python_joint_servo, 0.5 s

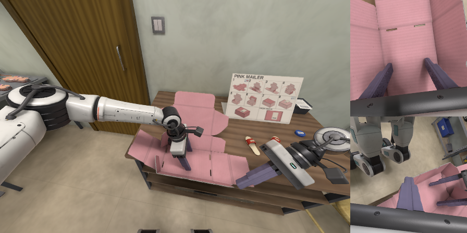R joints 49 87 -68 121 -54 64 -129, 285 -219 778, -17 70 -69, 60 63 49, 0. L joints 89 12 -110 91 -83 54 -25, 416 -63 697, -5 -31 -95, -99 17 0, 82. Torso joints 232. Base. Head 0 43. Camera 153 0 1207, 73 0 -68, 0 -100 0
right.servo_j([0.850, 1.515, -1.180, 2.107, -0.936, 1.123, -2.259])
right.gripper.move(0.000)
left.servo_j([1.554, 0.216, -1.913, 1.588, -1.456, 0.935, -0.428])
left.gripper.move(0.082)
torso.move(0.232)
base.move(0.000, 0.000, 0.000)
head.move(0.001, 0.750)

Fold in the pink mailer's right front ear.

right.servo_j([0.668, 1.769, -1.447, 2.155, -0.360, 0.730, -2.445])
left.servo_j([1.525, 0.207, -1.929, 1.564, -1.474, 0.916, -0.438])
torso.move(0.231)
